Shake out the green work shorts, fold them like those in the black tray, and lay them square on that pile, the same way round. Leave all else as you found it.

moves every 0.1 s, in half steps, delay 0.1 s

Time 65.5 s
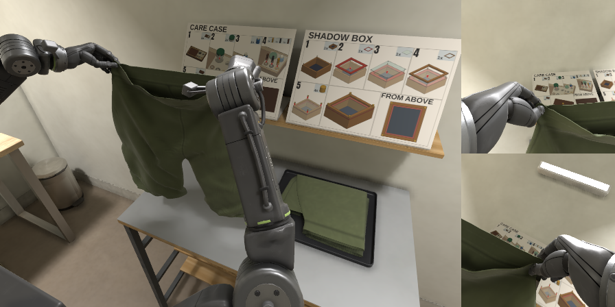C537 R501557391492572569529435570000t514535606i519545606m503540607r490538602l476540592e510596293 L420557426573566516486538409000t518454599i518446606m503454604r489456602l477454592e326582379

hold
R486478480 L493478477
R476458465 L489458458
R468432448 L481432443e503466474
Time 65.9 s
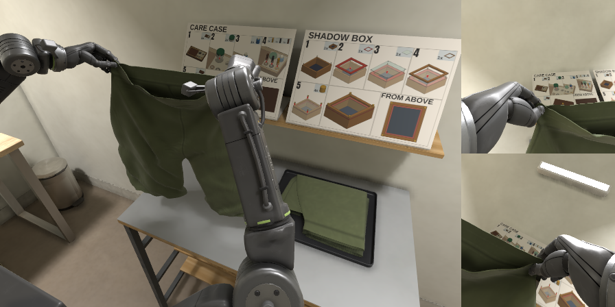C537 R500555389492572569529435570000t514535606i519545606m503540607r490538602l476540592e509595293 L420555424573566516486538409000t518454599i518446606m503454604r489456602l477454592e326581378

R467418441 L476418438e508458469
R469410440 L473410440
R478430455 L480430453
R506534517e510516497 L506534515
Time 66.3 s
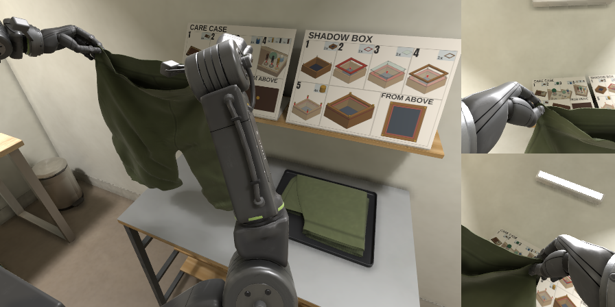C537 R495542380492572569529435570000t514535606i519545606m503540607r490538602l476540592e506587293 L416541415573566517486538409000t518454599i518446606m503454604r489456602l477454592e327574373

R533640577e539574495 L533640575
R539658588 L537660587
R520588547 L520588549
R477428447 L475428446
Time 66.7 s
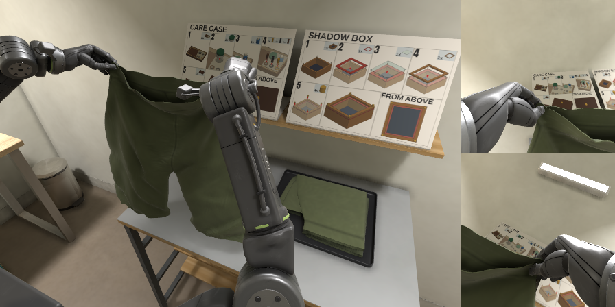C537 R500561392492572569529436571000t514535606i519545606m503540607r490538602l476540592e511597292 L421561426573566516486538408000t518454599i518446606m503454604r489456602l477454592e324583379

R437306361 L437306363e517414432
R435306359 L436306357
R462400421e467440490 L464400419
R518568547e517528492 L520568547
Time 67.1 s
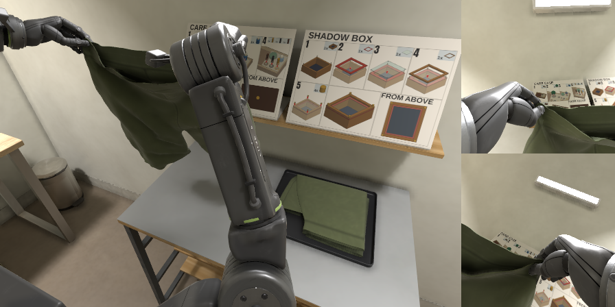C537 R491535371492571570529435570000t514535606i519545606m503540607r490538602l476540592e504584290 L412535406573566517486539409000t518454599i518446606m503454604r489456602l477454592e326571370

R561690641e548588500 L563690641
R561692637 L561692639
R530604568 L528602566
R475432446 L473430444
